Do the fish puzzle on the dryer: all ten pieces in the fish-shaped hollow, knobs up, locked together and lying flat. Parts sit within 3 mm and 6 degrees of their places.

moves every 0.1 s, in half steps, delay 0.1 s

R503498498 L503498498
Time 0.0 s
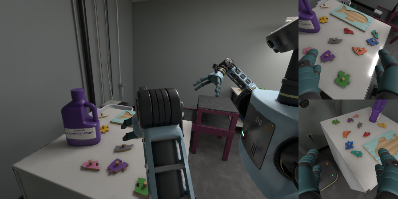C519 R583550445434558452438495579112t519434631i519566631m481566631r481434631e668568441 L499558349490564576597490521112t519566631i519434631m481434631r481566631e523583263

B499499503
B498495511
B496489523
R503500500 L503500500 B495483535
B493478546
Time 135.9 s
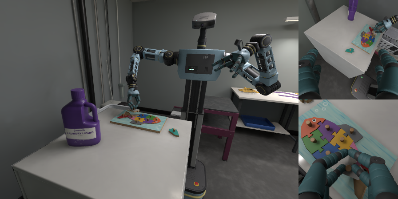C519 R477594483516580442409490460000t519493630i519507630m481513631r481488631e479504575 L597520434424564488477490597112t519566631i519434631m481434631r481566631e681545459

R511528502
R506522501
hold
hold
hold
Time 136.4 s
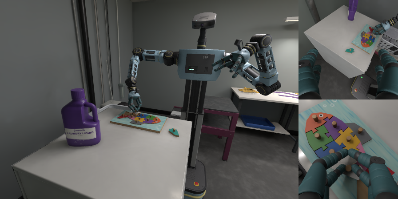C519 R480599483522579443413490452000t519493630i519507630m481513631r481488631e478508573 L597520434424564488477490597112t519566631i519434631m481434631r481566631e681545459

hold
R502500503500500503500
R502502503
R502504503
R501504502
R501506502
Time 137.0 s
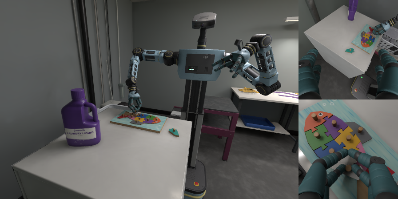C519 R480599483521579443413489452000t519493630i519507630m481513631r481488631e478508573 L597520434424564488477490597112t519566631i519434631m481434631r481566631e681545459

R501506502
hold
R502504503
hold
hold
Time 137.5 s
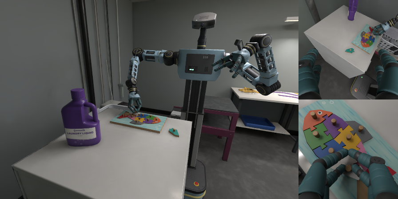C519 R480601483521579443413489452000t519493630i519507630m481513631r481488631e478508573 L597520434424564488477490597112t519566631i519434631m481434631r481566631e681545459

hold
hold
R504498502500498500500
R504500502
R503502500
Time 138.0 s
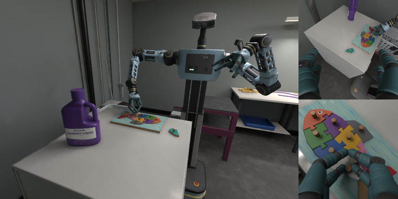C519 R480601483521579443413489452000t519493630i519507630m481513631r481488631e478508573 L597520434424564488477490597112t519566631i519434631m481434631r481566631e681545459

R501504502502500499500
R500504500503500498500
R502506499508500497500
R502506496512500496500
R501508494515500494500
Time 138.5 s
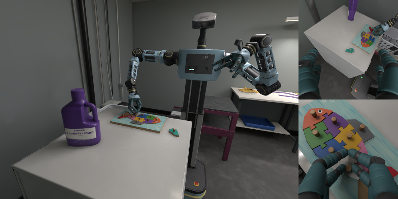C519 R480602483523580445413491451000t519493630i519507630m481513631r481488631e478509572 L597520434424564488477490597112t519566631i519434631m481434631r481566631e681545459

R501508494517500493500
R499506496517500493500
R500504497512500496500
hold
hold
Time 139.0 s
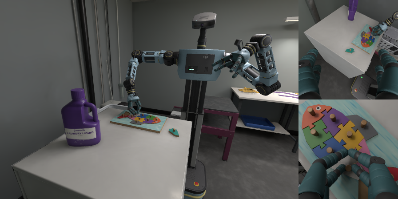C519 R479604482526585454413500451000t519493630i519507630m481513631r481488632e476512569 L597520433424564488477490597112t519566631i519434631m481434631r481566631e681545459

hold
hold
R504498502500502500500
hold
Rt500498500i500501499m500497498r500502498
Rt500491500i500509500m500503499r500496499
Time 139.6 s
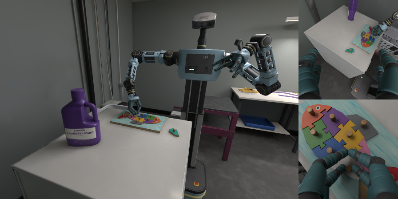C519 R480604482526585454413500451000t519493630i519507630m481513631r481488632e476512569 L597520434424564488477490597112t519566631i519434631m481434631r481566631e682545459

Rt500487501i500513501m500507500r500492500
Rt500488501i500512501m500508500r500492500
Rm500506500
Ri500504500m500503500
Rr500499500
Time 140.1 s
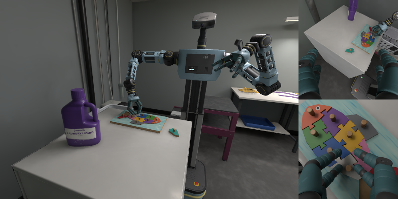C519 R480604482526585454413500451023t519480631i519519631m481520631r481480631e476512569 L597520434424564488477490597112t519566631i519434631m481434631r481566631e681545459

R503494500
R503478500
R508460497
R528450480499492498500
R554450462499484498500
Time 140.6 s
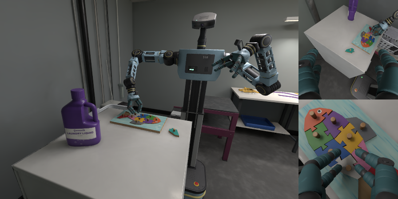C519 R480601482526585454413500451026t519479631i519521631m481521631r481479631e477511569 L597520434424564488477490597112t519566631i519434631m481434631r481566631e681545459

R581462441496474498500
R597476427496468498500
R607488420495466496500
R612494416495466496500
R612494416495466496500
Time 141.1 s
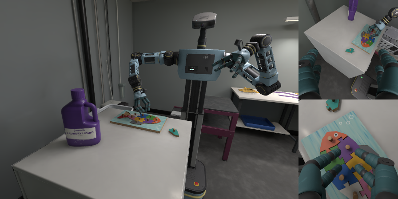C519 R497595469535584458423500436026t519479631i519521631m481521631r481479631e475516563 L597520433424564488477490597112t519566631i519434631m481434631r481566631e681545459

R612496416495464496500e501560404
R612496416495464496500e508558397
R612496416495464496500
R612498416497464495500
R611498417497464495500
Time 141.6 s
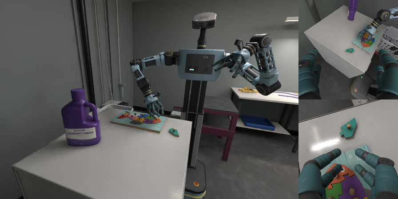C519 R519594452547581466441500419026t519479631i519521631m481521631r481479631e476529545 L597520434424564488477490597112t519566631i519434631m481434631r481566631e682545459

R611500417497466495500
R607504422497466495500
R589514435495472496500
R565526454496480498500
R539524475
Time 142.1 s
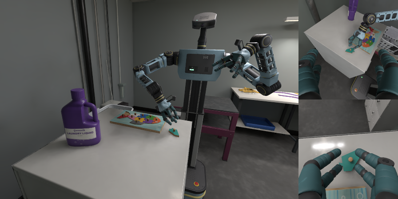C519 R540596436557579477462501408026t519479631i519521631m481521631r481479631e484538522 L597520433424564488477490597112t519566631i519434631m481434631r481566631e682545459

R518514490499496498500
R504504499
hold
hold
hold
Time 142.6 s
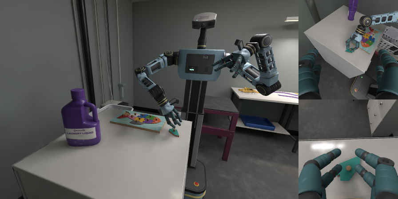C519 R543598434558578478465500406026t519479631i519521631m481521631r481479631e488541518 L597520434424564488477490597112t519566631i519434631m481434631r481566631e682546459

hold
hold
R498500504
hold
hold
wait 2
